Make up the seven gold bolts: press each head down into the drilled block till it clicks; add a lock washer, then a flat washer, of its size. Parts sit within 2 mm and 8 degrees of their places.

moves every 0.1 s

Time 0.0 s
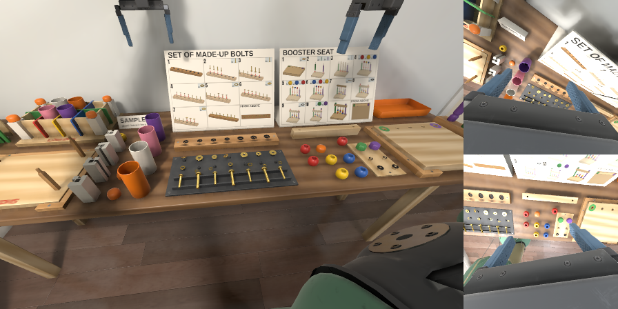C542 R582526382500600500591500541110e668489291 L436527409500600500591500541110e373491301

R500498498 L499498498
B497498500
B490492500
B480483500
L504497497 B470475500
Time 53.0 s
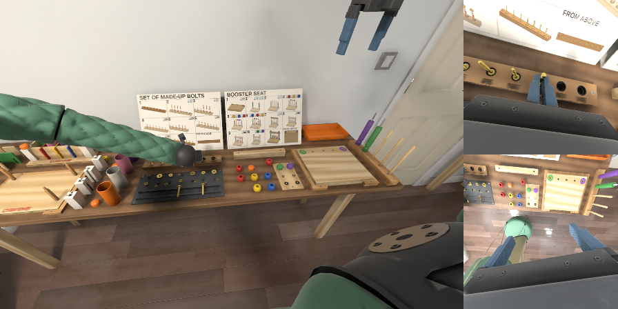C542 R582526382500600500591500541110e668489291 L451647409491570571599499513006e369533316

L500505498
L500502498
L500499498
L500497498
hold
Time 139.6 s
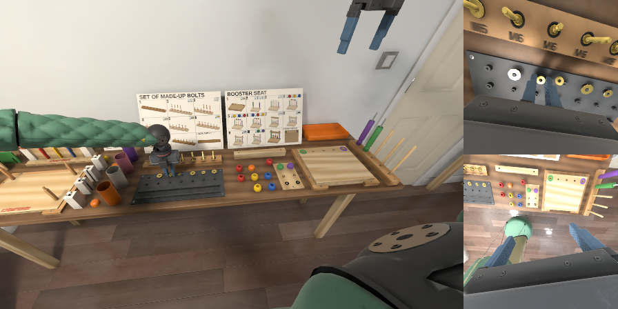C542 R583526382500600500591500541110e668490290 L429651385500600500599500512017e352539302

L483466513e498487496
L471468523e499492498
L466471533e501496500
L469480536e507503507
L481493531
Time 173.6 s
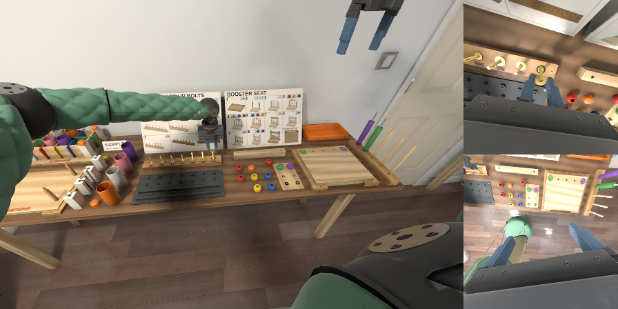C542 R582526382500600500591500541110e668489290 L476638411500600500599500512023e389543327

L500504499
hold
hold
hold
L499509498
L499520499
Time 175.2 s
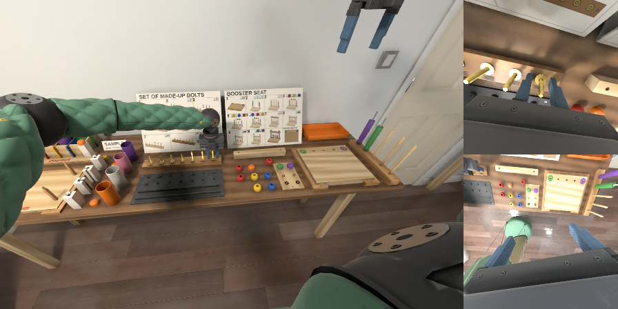C542 R582526382500600500591500541110e668489290 L476649411500600500599500512033e391549328

hold
L501493490
L500486481
L493476474
L484469471500500500540
L475463473500500500540
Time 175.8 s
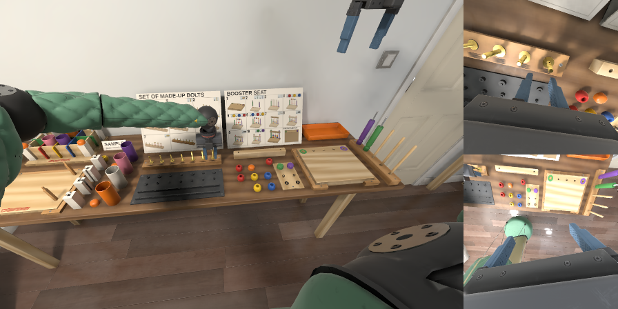C542 R582526382500600500591500541110e667489290 L473641402500600500599500512034e383542324

L468462476500500500540
L465461478500500500540e469477479
L468464480499500500536e473479480
L475470484
L482479488
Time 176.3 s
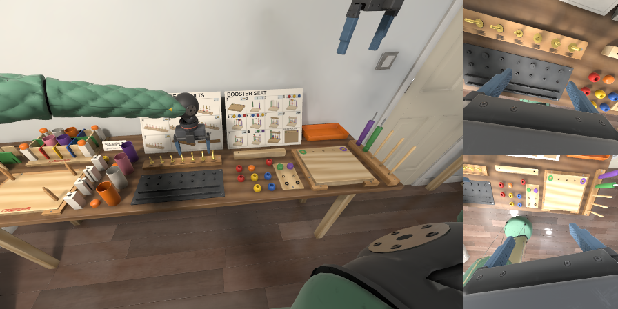C542 R582526382500600500591500541110e668490290 L458624392500600500599500512110e367530313

L491489493500500500500
L497495497
hold
hold
hold
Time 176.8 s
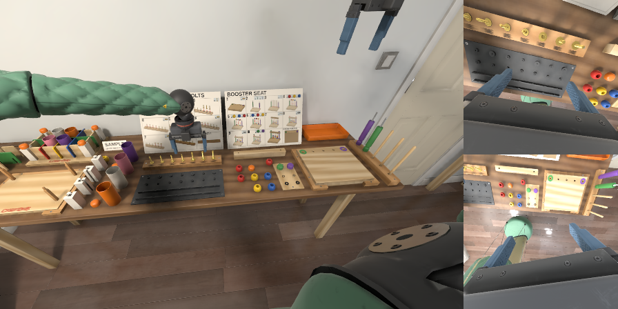C542 R582526382500600500591500541110e668490290 L456621390500600500599500512110e364528311

hold
hold
hold
L499499499
hold
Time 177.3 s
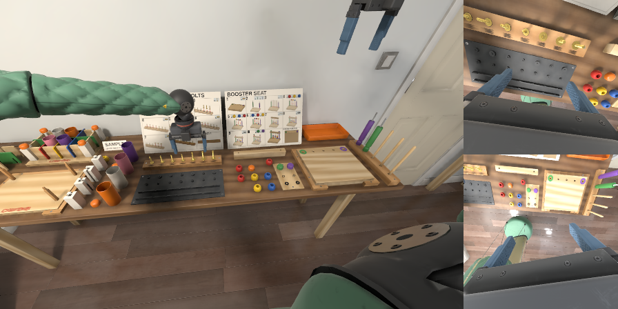C542 R582526382500600500591500541110e668490290 L456621390500600500599500512110e364528311

hold
hold
hold
hold
hold
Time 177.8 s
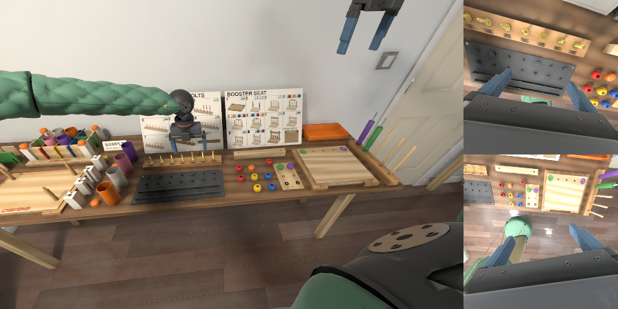C542 R582526382500600500591500541110e668490290 L456622390500600500599500512110e364528311

done
